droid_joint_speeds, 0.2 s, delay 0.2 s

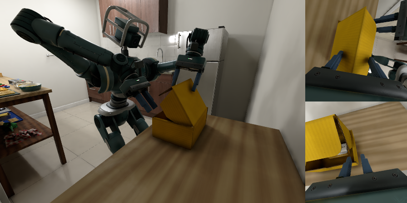R joints -11 131 17 136 -105 39 73, 446 -245 128, 69 9 -72, 13 -99 1, 28. L joints 101 3 -71 62 -75 92 -18, 494 -93 187, -5 -42 -91, -99 -11 11, 77. Torso joints 281. Base. Camera 745 -599 313, -60 73 -33, 77 64 0

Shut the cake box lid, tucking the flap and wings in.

[-0.06, -0.24, 0.23, -0.79, 1.11, 0.75, -1.61, 0.75, 0.00, 0.21, -0.20, 0.71, -0.52, -0.38, 0.31, 0.41, 0.001, 0.000, 0.000, 0.00]
